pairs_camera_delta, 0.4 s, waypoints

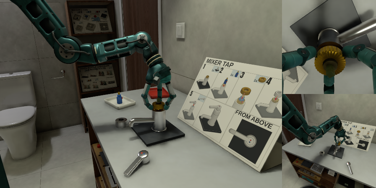R 69 41 805, 4 95 32, -78 -17 60, 46, tips 0 -32 152, 29 17 152, -26 15 152. Camera 1229, -4 -95 -31

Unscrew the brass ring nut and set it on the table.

position x=+0 y=+0 z=+0 rotation rx=+1.8 ry=+49.5 rz=+16.4 grip=-3 thumb thumb_x=+0 thumb_y=+2 thumb_z=+1 index index_x=-2 index_y=-1 index_z=+0 middle middle_x=+0 middle_y=-1 middle_z=+1
